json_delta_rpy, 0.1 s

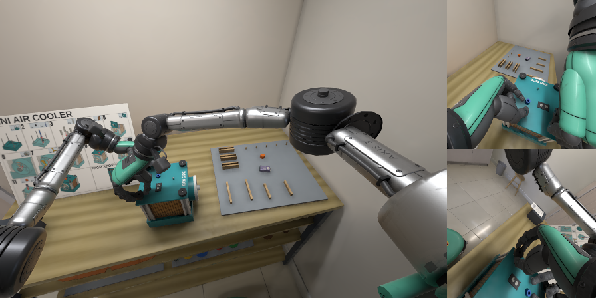R 417 145 181, 1 1 -100, -19 98 1, 18, tips 15 29 124, 24 62 125, 6 62 125, -11 43 56, -22 42 50. L 506 113 165, -60 -31 -74, -52 85 6, 6, tips 15 -32 124, 15 -61 125, 6 -44 74, -10 -41 66, -22 -39 59. Base. Head -14 41. Camera 88 -20 610, 72 -18 -67, -23 -97 0

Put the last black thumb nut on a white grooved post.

{"right": {"position": {"x": -0.1, "y": 0.1, "z": -1.0}, "grip": 0.03}, "left": {"grip": 0.18}}
